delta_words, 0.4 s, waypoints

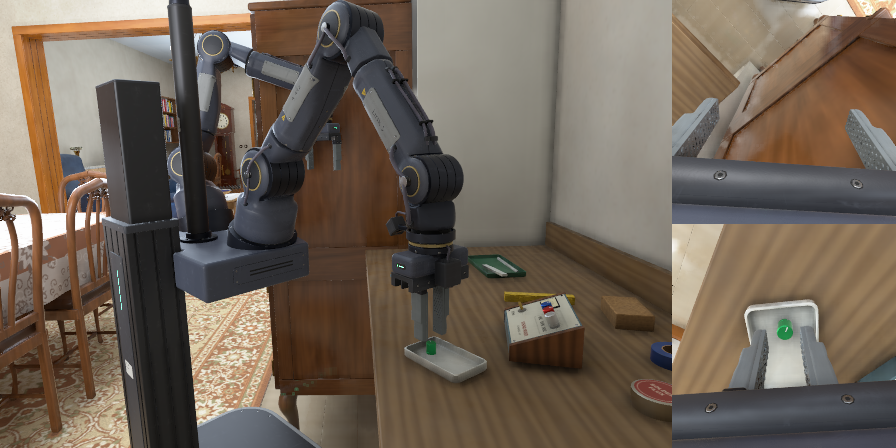R 131 280 623, 0 100 0, 85 0 53, 27. L -40 69 1318, 0 100 0, -67 0 74, 110. Camera 324, -1 18 98, 100 4 0

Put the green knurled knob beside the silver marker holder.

R down 22 tipaway 0 L right 0 tipaway 0
